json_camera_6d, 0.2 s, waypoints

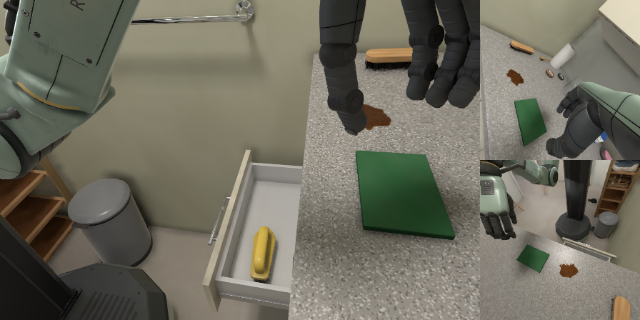R 139 -56 277, 25 82 51, 90 -39 18, 59, tips 20 17 149, 27 95 150, 5 95 150, -16 96 145. Camera 1231, -9 -76 -64
{"arm": {"position": [0.139, -0.056, 0.277], "rotation": [-0.348, -0.412, 0.842, 0.902, -0.392, 0.181], "gripper": 0.059, "thumb": [0.020, 0.017, 0.149], "index": [0.027, 0.095, 0.150], "middle": [0.005, 0.095, 0.150], "ring": [-0.016, 0.096, 0.145]}}

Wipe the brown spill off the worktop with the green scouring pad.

{"arm": {"position": [0.152, -0.048, 0.295], "rotation": [-0.467, -0.319, 0.825, 0.831, -0.478, 0.285], "gripper": 0.054, "thumb": [0.020, 0.019, 0.149], "index": [0.027, 0.092, 0.150], "middle": [0.005, 0.091, 0.150], "ring": [-0.016, 0.092, 0.145]}}
